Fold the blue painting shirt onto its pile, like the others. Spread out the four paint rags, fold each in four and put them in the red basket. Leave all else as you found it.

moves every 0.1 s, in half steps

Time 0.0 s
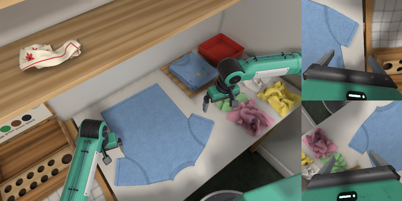C554 R558688375501600500404501472110e650645388 L442705333500600501404500472110e433664240

R502502499 L502500499
B505502500
B516505500
R501502502 B529509500
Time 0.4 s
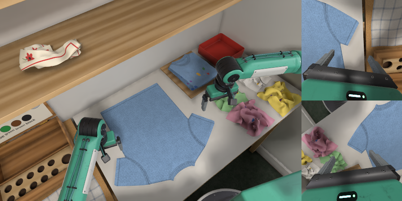C554 R557688377500600500404500472110e649645390 L440704334500600501404500472110e431664243

B535512500
B533511500
B520507500
hold
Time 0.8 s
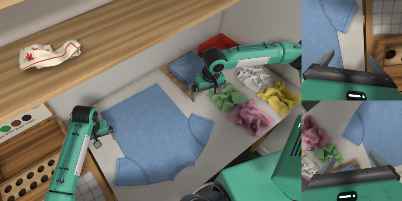C554 R548689390501600499404501471110e641645401 L431706347500600500404500472110e424664254

hold
hold
hold
hold
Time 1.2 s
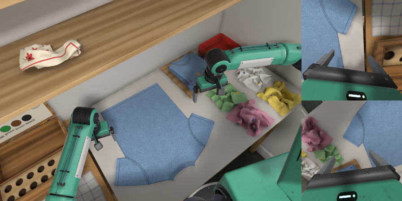C554 R549689389501600500404501472110e641645401 L432705346500600500404500472110e424664253

hold
hold
hold
hold
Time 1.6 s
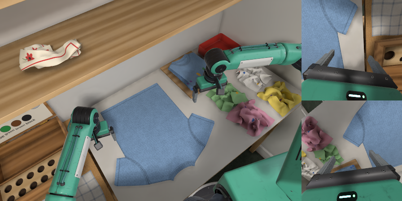C554 R549688389501600500404501471110e641645401 L432705346500600500404500472110e424664253

hold
R505504497500498500497 L511500512500498500497
R507508495500498500490 L524500527500498500490
R510512493500496500500 L538500547500496500500
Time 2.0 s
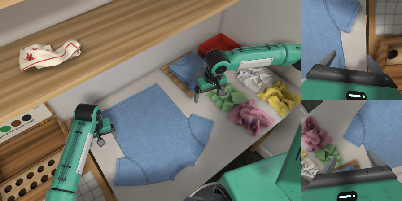C554 R550689388501600500404501470100e641645401 L435705350500600500404500471100e423663257

R511516492500496500493 L547502560500494500493
R512520489500494500500 L552502571500494500500
R512522489501494502493 L555502574501494502493
R510522490501494502500 L556504576501494502500
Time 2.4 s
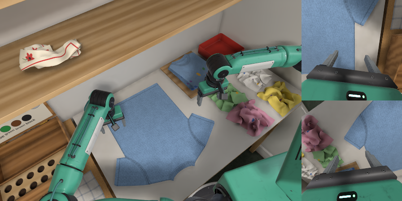C554 R552693386500600500406500466086e643647401 L446705365500600500406500467086e423660273

R510522490500494500492 L556506576500494500492e511478588
R510524490500494500500 L553506575500494500500
R511524492498492501492 L551504576501494502492
R510524493498492501500 L551506576500494500500
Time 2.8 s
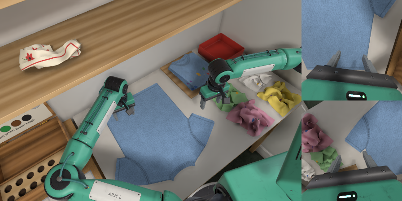C554 R553698385500600500408500461070e645650402 L457706382500600500407500462070e426656291

R508526494500494500493 L551506576502492499493
R507528493500494500500 L549508576503492500500e531490581
R507528493500494500492 L549508576501494502492e536488582
R507526495501494502500 L549508576500494500500e541494586
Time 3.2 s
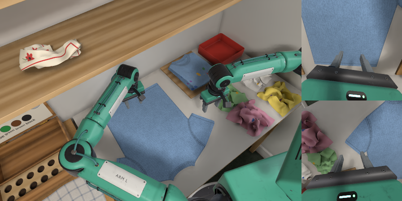C554 R554704384500600500410500457055e646654402 L468708398500600500409500457055e433654309

R507526495501494502493 L549510576500494500493e544498584
R504528495500494500500 L546510575503494500500e547502580
R502530496500494500494 L545512574503494500494e551502579
R503530498500494500500 L545514574501494502500
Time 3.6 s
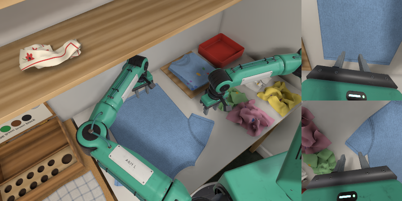C554 R555710383500600500412500453042e646657403 L477710415500600500412500453042e442654326

R504530499500494500496 L546514575501494502496
R502530499500494500500 L543522575500494500500
R500532497500494500496 L540530574502494499496
R500532497 L538534571503496500500
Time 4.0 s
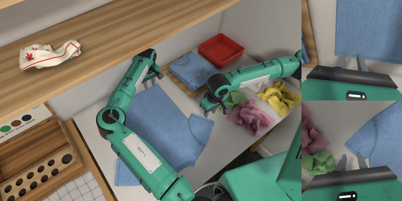C554 R555715383500600500414500450034e646660403 L485715429500600499414500450034e455657341

R502530499501496502500 L533532565501496502500
R502524499 L526526550e561514548
R502516499500498500500 L519518533503498500500e543508533
R500508497 L509508516e523502515
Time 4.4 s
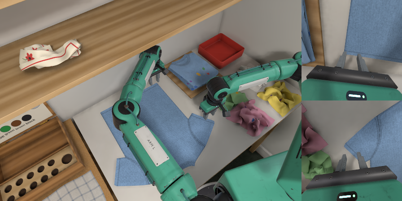C554 R555721383500600500415500448034e646663403 L491721441500600500415500448034e467661350

R500504497500500500497e500498500 L502504503502500499497
Re500492500 L499500498500500500500
L500500497
hold
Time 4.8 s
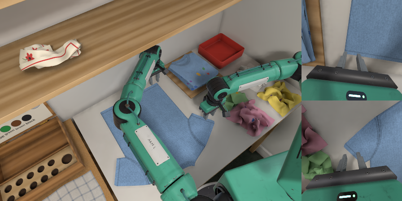C554 R555721383500600500415500448031e646663403 L491721441500600500415500448031e467660351

hold
hold
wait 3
L502500496
R502502496
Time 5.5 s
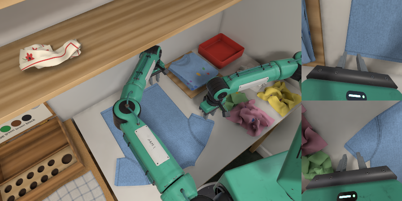C554 R555721383500600500415500448031e646663403 L491721441500600500415500448031e467660351

hold
hold
hold
R499506498 L502506499
R497512495 L503512500
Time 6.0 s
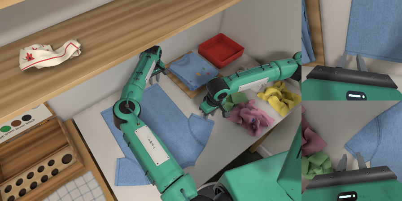C554 R555722383500600500415500448031e646663403 L491721441500600500415500448031e467660351

R495520493 L506518501
R494524492 L506524501
R494528492 L506528501
R495530493 L506530501
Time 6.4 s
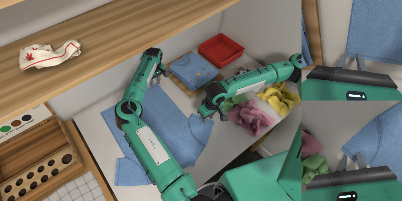C554 R554727381500600500415500448031e644666403 L492726442500600500415500448031e468663352

R498530497 L503528500
R500528497 L500526497
R500522497 L500522497
R500514500 L500516497
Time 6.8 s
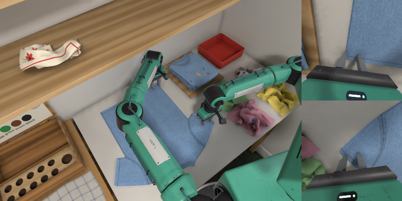C554 R553732381500600500415500448031e644669403 L492731442500600500415500448031e469666352

R500508500
hold
hold
R499506498500500500494 L498506497500500500494
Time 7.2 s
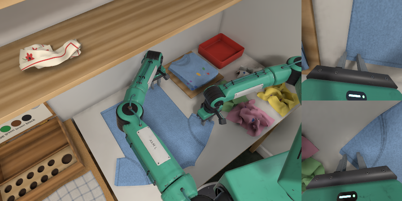C554 R553732381500600500415500448031e644669403 L492731442500600500415500448030e469666352

R498506497500500500490 L497504495500500500490
R495506496 L497504495
R494506495498500501490 L497504495500500500492
L494504495
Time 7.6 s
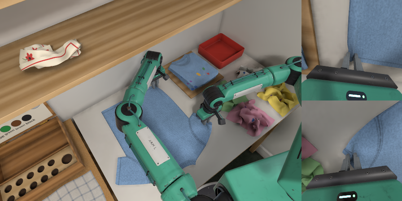C554 R553732381500600500415500448012e643669403 L492731442500600500415500448013e468666352

R497506495500500500496 L494504495500500500495
R495506493 L495504493
R494506495500500500495 L497504495500500500495
R495506496 L497504495
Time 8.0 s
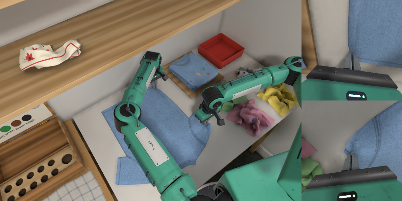C554 R551732380500600500415500448004e641669403 L490731441499600500415500448004e467666351

R497506495 L497504495
L497504495
hold
hold
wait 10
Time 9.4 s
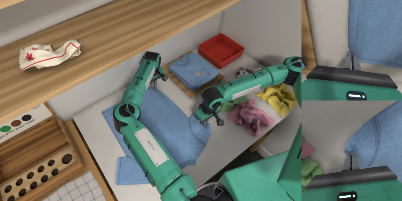C554 R551732380500600501415500448003e641670403 L490731441500600500415500448004e466666351

R497498495 L498502497500500497500
R493488493 L498498497
R487476489500500497500 L497492495502500496500
R484466487502500496500 L495486493505500494500
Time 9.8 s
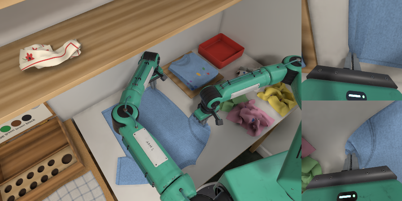C554 R549729379501600500415501448003e639668403 L489730440501600501415502448004e465666350

R480462485504500495500e463466497 L493484493506500491500
R478460483e464464494 L493484493504500492500e485494489
R476462483502500496500 L491486491504500492500
R476462483502500496500 L493484493504500492500
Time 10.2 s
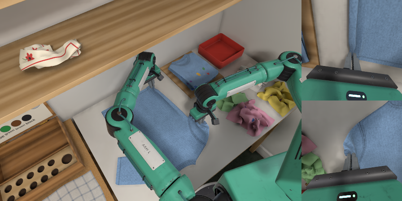C554 R544720375504600502415505448003e631661403 L487726439508600505415509448004e460665346

R475470481504500495500 L491490491506500491500
R472470481505500494500 L493490493507500490500
R471472479504500492500 L491492491508500487500
R469472478504500492500 L491492491508500487500
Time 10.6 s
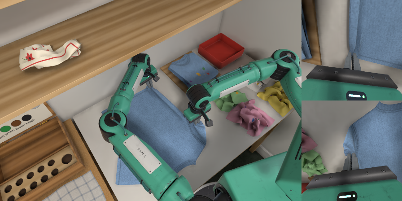C554 R538714372509599505415510448003e621656400 L485724438515598509416518448004e455665342

R469474478505500494500 L491492491508500487500
R468476479507500493500 L491492491508500487500
R468480479506500491500 L491492491508500487500
R469482478504500492500 L490494493508500487500
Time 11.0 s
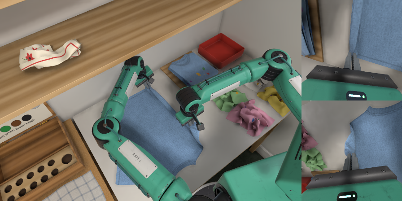C554 R530708367516598509416518449003e609652396 L482722436525595516419530450004e450667337

R476488483504500495500 L494496495506500491500
R485492489 L497498495504500495500
R495496493
R500500497 L503500498502500499500
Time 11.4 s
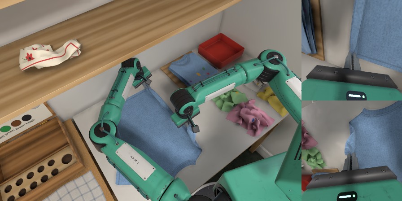C554 R527706365517598511416520449003e604650394 L481722436529594518420534451004e448669334

hold
hold
hold
R507500500 L506500501 B500501501
R512500504 L513500505 B500503502
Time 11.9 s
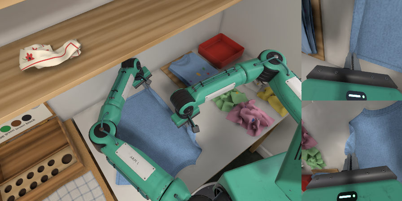C554 R527706365517598511416520449003e604650394 L482722436529594518420534451004e447669334

R519502506502502499500 L524500510500502500500 B500505504
R524502510 L532500514 B500507506
R531502512500504500500 L539500517500504500500 B499509508
R536500513500504500500 L547500521500504500500e531494530 B499511510
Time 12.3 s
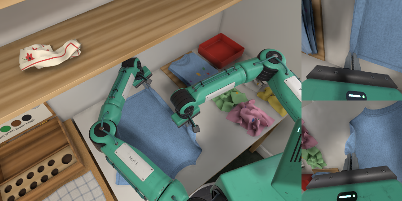C554 R527706365517598511417521449003e604650395 L482722436529594518420534451004e447669334

R542500514500504500500 L553500524500504500500 B499513511
R546500516500504500500 L557498526502504499500 B499514512
R549504521499506498500 L563502527502506499500 B499515512
R551502520499506498500 L564500528501506502500 B499516513
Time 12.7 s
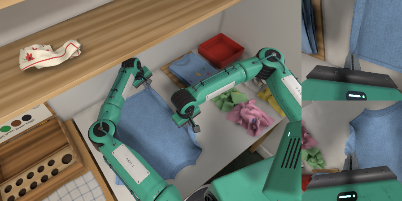C554 R527706365517598511417520449003e603650397 L482722436530594518420535451004e446669335

R552500522500506500500e554494514 L567500529501506502500 B499516514
R551500520502506499500 L564500528500506500500 B499516514
R551500520502506499500 L564500528500506500500e552496542 B499516513
R548502520500506500500 L564502528e553492541 B499515512
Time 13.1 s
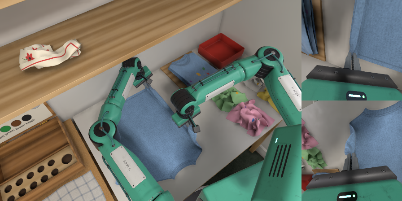C554 R527706365518598511416521449003e602650398 L483722436529594517420534451004e447669335

R546500516500504500500 L557500526502504499500 B499514512
R542500514500504500500 L553498524502506499500 B500513511
R536502513500504500500 L545502519 B500511510
R531502512500504500500 L539502517500502500500 B500509509
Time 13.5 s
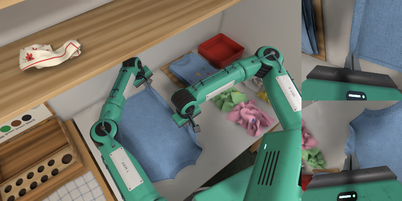C554 R528706365518598511416521449003e602650399 L483722436530594518420535451004e448669335

R527502510 L534500513500502500500 B499508507
R519500506 L525498507501502502500 B499506504
R511500502502502499500 L514500502 B500504503
L506500501
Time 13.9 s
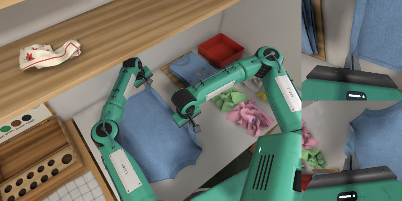C554 R528706365518598511416521449003e602650399 L483722436529594518420534451004e449669334

R500502500500500500500
R500502500
hold
hold
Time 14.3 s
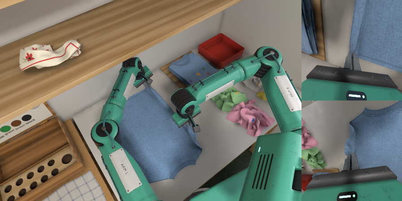C554 R528706365518598511416521449003e602650399 L483722436529594518420534451004e449669334

hold
hold
R494504495502500499500 L498500497502500499500
R485506489502500496500 L495502493504500495500
R475510481503500493500e459482490 L487502489506500491500
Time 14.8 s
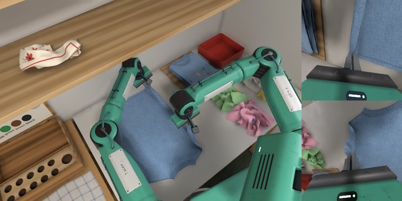C554 R526707364519598511417522449003e599650399 L482722436530593519420536451004e447669333

R467512477504500492500e446464482 L485504489506500488500
R463516475507500493500e435470477 L484504487506500488500
R462520473507500493500 L486506488508500487500
R463522475506500491500 L485506489508500487500
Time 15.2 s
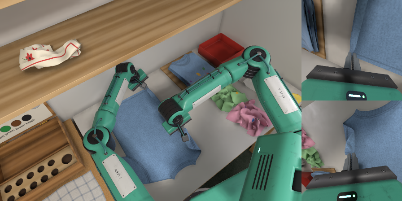C554 R519709360524596515418528450003e586645395 L479722434537590523423543453004e441673329

R464522477506500491500 L487506489508500487500
R465524475506500491500 L490504490508500487500
R465526475504498492500e440492471 L489506491508500487500
R467528477504498492500e441478466 L490506490506500488500
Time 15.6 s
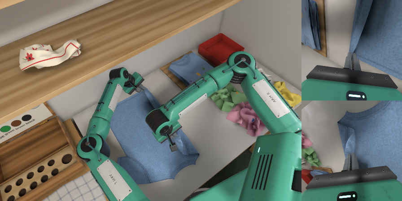C554 R510715355531593519421537451003e573646389 L476724432546584529428554456004e435677324

R468530479505500494500e445488468 L490508490506500491500
R471532479505500494500 L491508491507500493500
R472536481504500492500 L493512493504500492500
R476536483504500492500 L494510495504500492500
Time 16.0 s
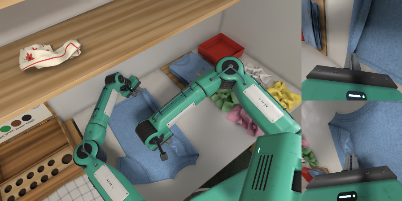C554 R503722350537590522423543453003e561646383 L473725430552580532432561458004e432681320

R478534483504500495500 L495508496504500495500
R484528487503500498500 L497508495504500495500
R489520491503500498500
hold
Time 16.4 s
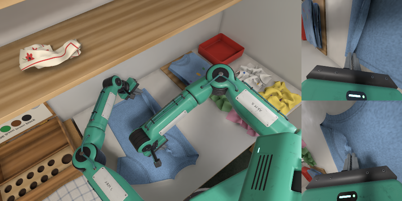C554 R499727348539589524424546454003e554650379 L472727430554577534435564460004e431684318

R500504497 L503502498
hold
hold
L502500499
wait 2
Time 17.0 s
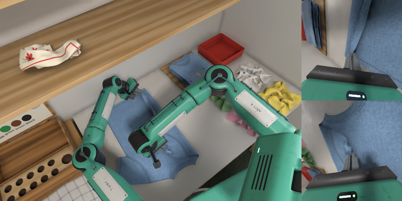C554 R499728347540588525425547454003e554651379 L472727430555577534435564460004e431684318

R498500497498500504500 L498498497500500503500
R493500493495500506510 L493496493497500507510
R494498495494500509506 L493496493494500509506
R498498497494500509508 L497496495494500509513
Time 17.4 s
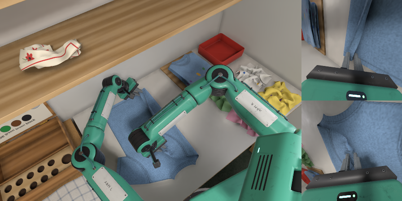C554 R497728347537590523423544453013e555651379 L471727429552579533433561459014e430682318

R499498498494500509500 L500496497494500509500
R498500497494500509507 L499498496494500509510
R495500493494500512500 L497500495492500513500
R489500491493500515500 L490502493492500516500
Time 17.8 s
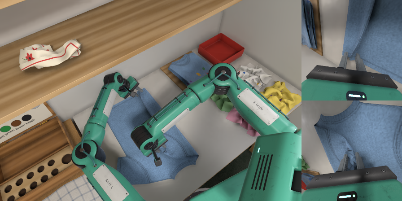C554 R497727346531593519421536451025e558652382 L470726428547584529429555456025e432679320

R476502483490500517500 L481502487489500520500e508470511
R463504475488500518500e498508501 L469502478486500522500e504466509
R462502473487500519500 L465500475486500522500
R467500477489500520503 L467500477486500522503
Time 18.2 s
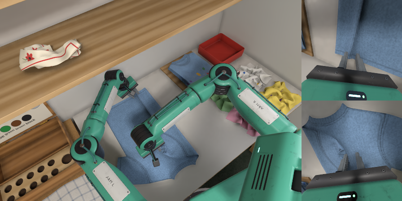C554 R490727342519597512417522449025e558654383 L465726425534592521422540452025e432673321

R481496487492500516500 L475496481488500518500
R493488493492500513500 L484486484490500514504
R497478495494500512500 L487478485492500513500
R498468497494500509504 L488470484492500513500
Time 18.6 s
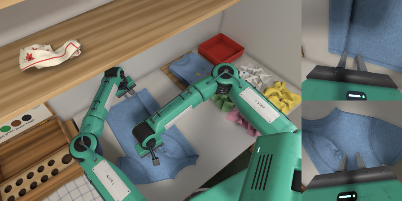C554 R486725340507600504415508448028e561655385 L459724421521597513417525449030e432668322

R498460497494500509500 L490462485492500513500
R500458497494500509500 L494460487494500512500
R502464499496500508500 L499466491496500508500
R502476499 L501476494496500505503
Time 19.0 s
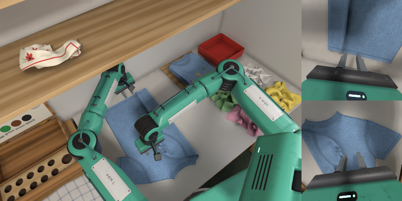C554 R485716339501600501415501447032e565652386 L457716419513599509416516448030e433663322

R500488497 L500488497
L500498497498500501500
hold
hold
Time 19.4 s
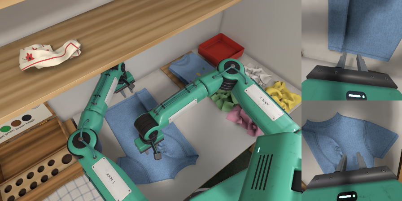C554 R485715339501600500415501447032e565651386 L457715418512599507416514448033e433661322

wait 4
L504500499
Le507492507
hold
L502500499
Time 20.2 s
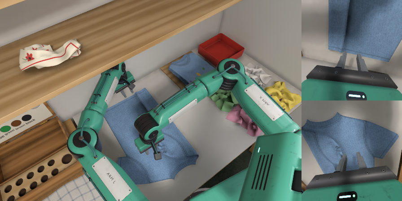C554 R485715339501600500415501447032e565651386 L457715419512599507416514448033e434660322

hold
R506500501
R513502505
R525502512500500503493e528494515
R541506520
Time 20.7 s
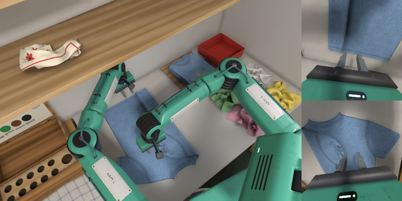C554 R487715340500600500415500447024e567651388 L457715419512599507416514448033e434660322

R552510525500500500495
R555516525
R552520525500500500494
R548524523
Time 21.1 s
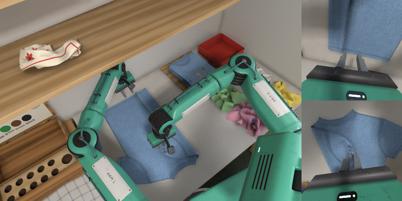C554 R498718346500600500415500447013e578652393 L457715419512599507416514448033e434660322

R541528520500500500493
R534538517
R528546515500500500495e524518510
R506544501
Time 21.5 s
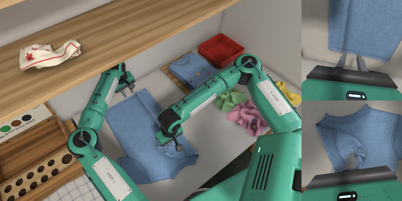C554 R506725350500600500415500447000e585656396 L457715419512599507416514448033e434660322

R481534487
R462520473
R450510464
R447504459
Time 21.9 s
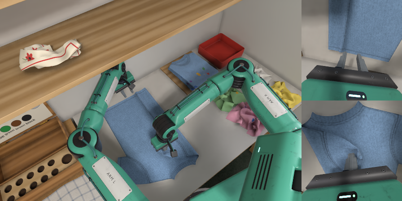C554 R498730345500600500415500447000e577659394 L457715419512599507416514448033e434660322

R448502461
R453500465
R459500470500500500513e455494475
R468490476e466492480
